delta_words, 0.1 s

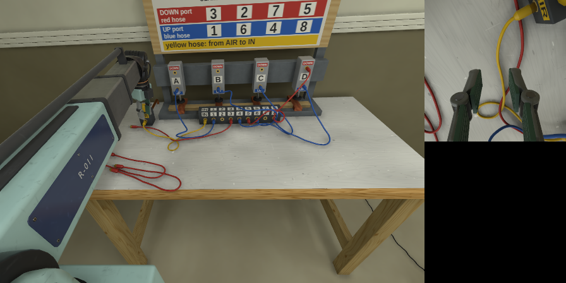R -313 435 757, -13 99 7, 42 0 91, 32. Base. Camera 563, -3 62 78, 100 5 0

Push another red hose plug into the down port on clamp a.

R left 65 down 19 away 29 tipnear 1 ccw 12 tipright 1 B500500500
